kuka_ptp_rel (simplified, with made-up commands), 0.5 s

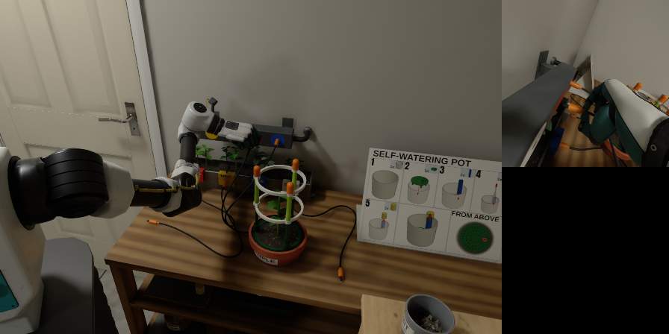R joints 36 36 63 -35 -102 99, 415 -673 226, -2 -47 -88, -56 -73 40, 0, tips 17 36 106, 19 53 108, 7 45 63, -10 43 56, -22 41 51. Torso joints 377. Base. Camera -561 -291 823, 79 -30 -54, -36 -93 0

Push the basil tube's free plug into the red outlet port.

PTP_REL {A1 2.37, A2 -0.53, A3 -3.61, A4 -1.28, A5 1.94, A6 0.63}
